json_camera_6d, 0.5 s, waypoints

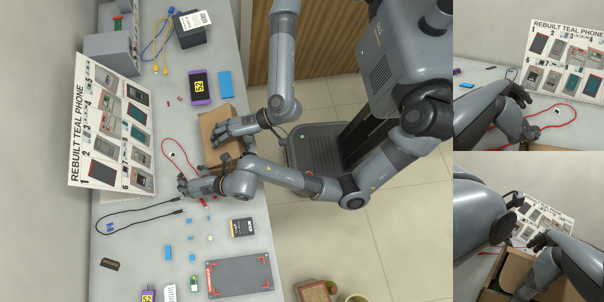R 13 -18 903, -32 52 79, -95 -15 -29, 96, tips 17 -12 122, 28 100 125, 6 101 125, -17 101 121. L -116 74 922, -35 -32 88, 86 -49 16, 47, tips 17 -15 123, 26 -79 125, 6 -79 124, -15 -79 121. Base. Camera 1792, -4 -34 -94
{"right": {"position": [0.013, -0.018, 0.903], "rotation": [0.034, 0.839, -0.543, -0.947, -0.146, -0.286], "gripper": 0.096, "thumb": [0.017, -0.012, 0.122], "index": [0.028, 0.100, 0.125], "middle": [0.006, 0.101, 0.125], "ring": [-0.017, 0.101, 0.121]}, "left": {"position": [-0.116, 0.074, 0.922], "rotation": [-0.379, -0.810, -0.448, 0.857, -0.490, 0.161], "gripper": 0.047, "thumb": [0.017, -0.015, 0.123], "index": [0.026, -0.079, 0.125], "middle": [0.006, -0.079, 0.124], "ring": [-0.015, -0.079, 0.121]}, "base": [0.000, 0.000, 0.000]}

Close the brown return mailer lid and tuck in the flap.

{"right": {"position": [0.003, -0.018, 0.896], "rotation": [0.016, 0.837, -0.546, -0.966, -0.128, -0.224], "gripper": 0.072, "thumb": [0.017, 0.007, 0.126], "index": [0.027, 0.086, 0.126], "middle": [0.006, 0.094, 0.125], "ring": [-0.017, 0.093, 0.121]}, "left": {"position": [-0.116, 0.073, 0.923], "rotation": [-0.378, -0.810, -0.448, 0.856, -0.490, 0.163], "gripper": 0.051, "thumb": [0.016, -0.012, 0.123], "index": [0.027, -0.079, 0.125], "middle": [0.006, -0.079, 0.124], "ring": [-0.016, -0.079, 0.121]}, "base": [0.000, 0.000, 0.000]}
